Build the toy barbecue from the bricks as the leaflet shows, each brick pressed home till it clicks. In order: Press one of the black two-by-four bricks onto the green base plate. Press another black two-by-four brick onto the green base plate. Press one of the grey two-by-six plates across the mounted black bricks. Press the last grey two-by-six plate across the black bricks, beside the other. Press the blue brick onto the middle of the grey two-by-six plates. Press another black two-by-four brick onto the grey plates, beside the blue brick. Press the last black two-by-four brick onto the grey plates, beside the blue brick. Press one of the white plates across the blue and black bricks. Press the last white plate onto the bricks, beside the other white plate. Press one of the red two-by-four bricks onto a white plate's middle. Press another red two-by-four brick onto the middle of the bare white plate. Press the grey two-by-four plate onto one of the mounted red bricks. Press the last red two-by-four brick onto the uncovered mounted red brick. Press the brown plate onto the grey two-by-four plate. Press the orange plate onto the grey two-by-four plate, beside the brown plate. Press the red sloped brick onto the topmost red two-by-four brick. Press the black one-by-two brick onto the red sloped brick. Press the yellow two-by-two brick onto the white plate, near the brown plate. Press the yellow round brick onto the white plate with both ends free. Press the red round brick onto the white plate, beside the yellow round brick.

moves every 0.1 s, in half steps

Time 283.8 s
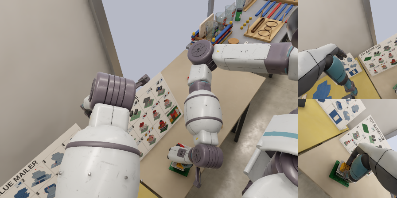C548 R505738364511597522413499550012t521536653i523582655m509556578e541657449 L449638352500600500577500436119t522514652i530370654m506370654e465618225

R500514500
hold
R500502500
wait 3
R504500500500500504500
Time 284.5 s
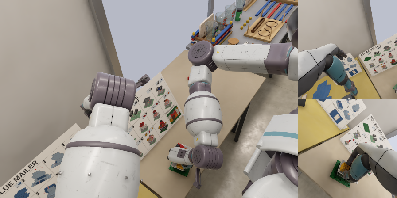C548 R505740364511597522413498550012t521536653i523582655m509556578e541659449 L449638352500600500577500436119t522514652i530370654m506370654e465618225

R506502498502498506500
R506504498
R502504498
R500506500
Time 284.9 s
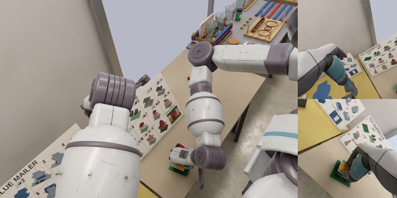C548 R506740364508597523413496549012t521536653i523582655m509556578e541659448 L449638352500600500577500436119t522514652i530370654m506370654e465618225

R500506500
R500506500
R500504500
hold
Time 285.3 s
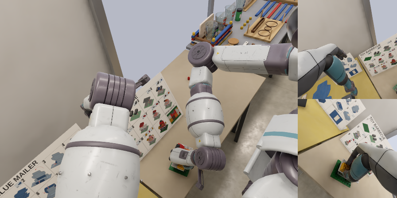C548 R506741364508597523413496549012t521537653i523583655m509556578e541660448 L449637352500600500577500436119t522514652i530370654m506370654e465618225

Rt504518495
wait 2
R500500500t501509498i501491498
R500498500t499500500i500499500
Rt500499500i500501500
R500498502
Rt500499500i500501500
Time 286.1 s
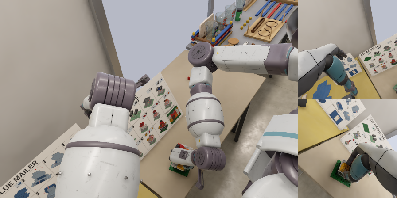C548 R506741364508597523413496549015t521534653i523584655m509556578e541660448 L449638352500600500577500436119t522514652i530370654m506370654e465618225

R500496500
R500488500t500495500i499505500m500500501
R500478500t500501500i500498500m499499515
R500474500t500505500i500494500e496482504
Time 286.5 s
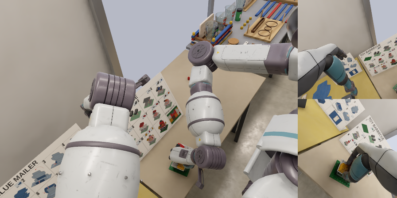C548 R506738364508597523413496549019t521532653i522587655m509555582e541659449 L449638352500600500577500436119t522514652i530370654m506370654e465618225

R500476498498500502500t500505500i501494500
R500484500496500504500t500505500i501494500
R502494502492500506500t500504500i501494500
R502500504490498507500t500504500
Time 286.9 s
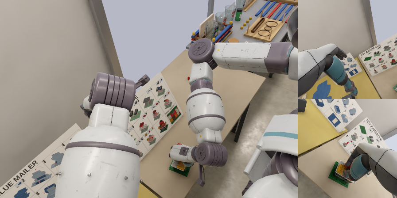C548 R506735364506598520413495549008t521538653i524579655m508554593e542657451 L449638352500600500577500436119t522514652i530370654m506370654e465618225

R502502504488498507500t500504500i500494500
R502502504488500507500t500504500i500494500
R500502502489500509500t500504500
R500502502489500509500t500505499i501494498
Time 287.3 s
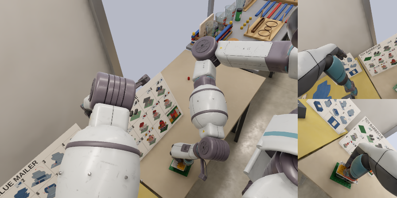C548 R506735364500599512413494549000t521543653i524572655m508554593e547658455 L449638352500600500577500436119t522514652i530370654m506370654e465618225

R502502502490500507500t501516495i503483494m501500496e519500521
R502502502488500507500t500501500i500500501m501500500
R502502504490500507500t500504499i500496499m500500499
R500506502492500506500t500499500i500502500m500500496
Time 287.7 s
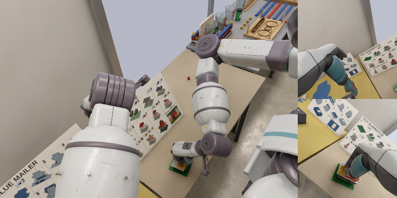C548 R506736365495600505413493549000t521548652i525567655m509554592e551658459 L449638352500600500577500436119t522514652i530370654m506370654e465618225

R500508500t500498501i500504501m500500501
R500512500
R500514500i499503501
R500514500
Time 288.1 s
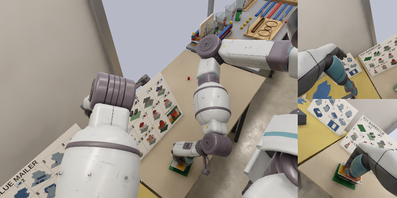C548 R506738365494600503413493550000t521546653i525571655m509554593e552660460 L449637352500600500577500436119t522514652i530370654m506370654e465618225

R500516500
R500518502e498502496
R500520502
Rm499500501
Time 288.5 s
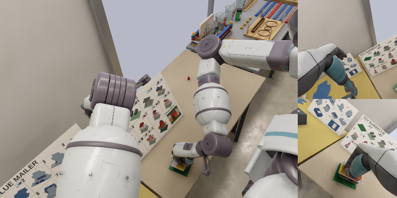C548 R506738364494600503413493549000t520547653i524572655m509554593e552659460 L450637352500600500577500436119t522514652i530370654m506370654e465618225

Rt502498501
R498518504502500500500i500497499
Rm500500499
Rt503497501
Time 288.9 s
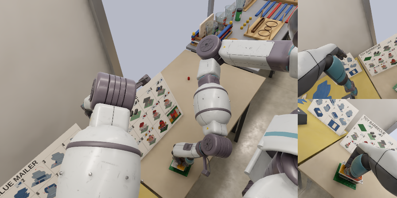C548 R506739364494600503413493549000t520547653i524572655m508554593e552660459 L450638352500600500577500436119t522514652i530370654m506370654e465618225

R500514504i501497499
R500508504t503497501i501496499
R500500504t503493501i500500499
R500492502t502491501i499502499
R500486502i499504499
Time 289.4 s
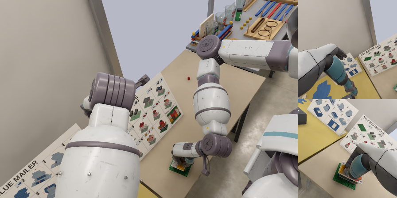C548 R506738365494600503413493549001t523541654i524571654m508554593e552660460 L449638352500600500577500436119t522514652i530370654m506370654e465618225

R500482500t499497500i499504501
R500470500t498502499e494480504
R500450498i500501501e492470506
R498432504500498500500t499499500i500504500e495456514
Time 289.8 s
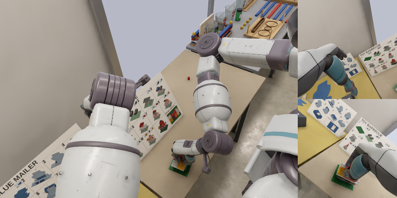C548 R506732365493600504413493549005t522540653i524575655m508554593e551656460 L449637352500600500577500436119t522514652i530370654m506370654e465618225

R497426512498494500500t499494500i499507500e507448524
R500438532498486500500t500494500
R503458558496476500500i499504500
R509480585494468500500e606412599
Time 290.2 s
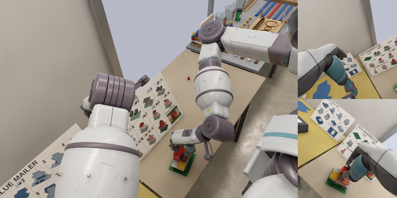C548 R506719370493600502409493541013t521534653i523582655m508554593e557645469 L449638352500600500577500436119t522514652i530370654m506370654e465618225

R518494599490460501500e638404604
R528498604490456501500e664412600
R542504603488454499500e685430589
R550502599488454499500e690432571
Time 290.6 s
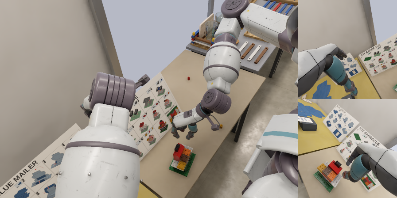C548 R511719390493600495401494514014t522534653i523582655m508554593e587628489 L449637352500600500577500436119t522514652i530370654m506370654e465618225

R564514598488452499500e685434551
R576524599488448497500e676440533
R587544593488446495500e653452519
R589556585488448495500e598444504
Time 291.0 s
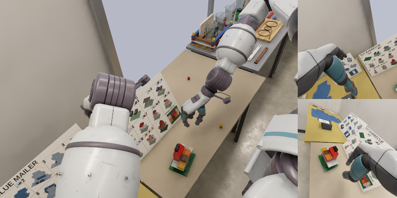C548 R525723408498599487402495479014t522534653i523582655m508554593e621616496 L450638352500600500577500436119t522514652i530370654m506370654e465618225

R572552562490460495500e540438498
R546536541494474496500e502448496
R529526522496484496500e488468495
R525522516498486496500e492484498
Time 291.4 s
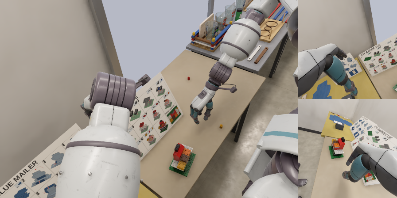C548 R537731417502598482409495459014t522534653i523582655m508554593e627608496 L449638352500600500577500436119t522514652i530370654m506370654e465618225

R527522516498488496500e506498500
R527524516498488496500e512510503
R525520518498488498500e518512501
R525520516498486498500e518514501
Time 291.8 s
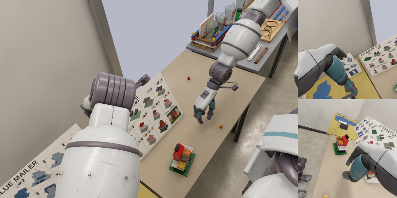C548 R542735421505598482413496452014t522534653i523582655m508554593e630609496 L450637352500600500577500436119t522514652i530370654m506370654e465618225

R527522516496486498500e532528502
R539530516496480496500e564562502
R553536523496474496500e586582497
R561538526494470498500e583576493
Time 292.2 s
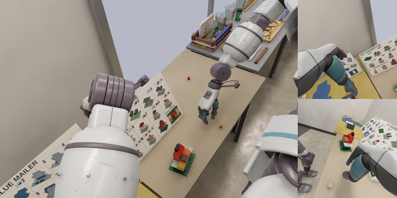C548 R549741424510598481420497441014t522534653i523582655m508554593e641620496 L449638352500600500577500436119t522514652i530370654m506370654e465618225

R561538524494470498500e565564492
R559538514494470496500e553560491
R546530507496476496500e539550490
R524516499498484498500e520532493
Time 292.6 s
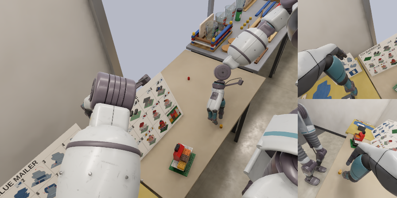C548 R561748428516597480432496426014t522534653i523582655m508554593e652632494 L449637352500600500577500436119t522514652i530370654m506370654e465618225

R508508496500492498500e504516498
R502504496
hold
R500500500
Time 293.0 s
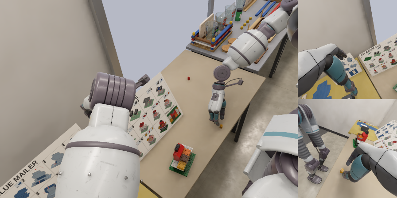C548 R562749427517597480435496424014t522534653i523582655m508554593e653634494 L449637352500600500577500436119t522514652i530370654m506370654e465618225

hold
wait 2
R502508498
R504516496e504516496
R508524492e508524496
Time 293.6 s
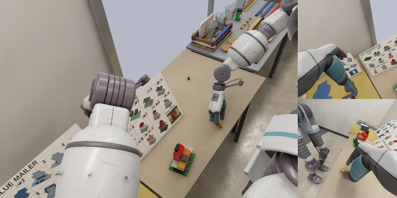C548 R563750427517597480435496424014t522534653i523582655m508554593e653635494 L449638352500600500577500436119t522514652i530370654m506370654e465618225

R511524491e508524494
R511524491e504522496
R504518494e500510498
R504518496
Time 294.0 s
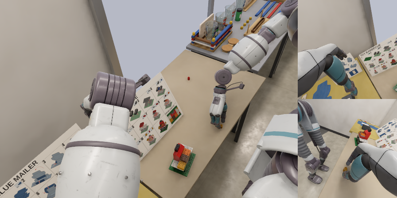C548 R564755425517596480435496424014t522534653i523582655m508554593e654639493 L449638352500600500577500436119t522514652i530370654m506370654e465618225

R500512498
hold
hold
hold
Rt500504500i501496500
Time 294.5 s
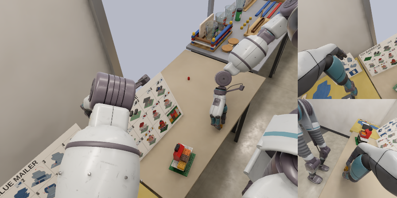C548 R564756425517597480435496424014t522534653i523582655m508554593e653640493 L449638352500600500577500436119t522514652i530370654m506370654e465618225

Rt500506500i501494500
hold
Rt500505500i501494500
Rt500504500i501494500
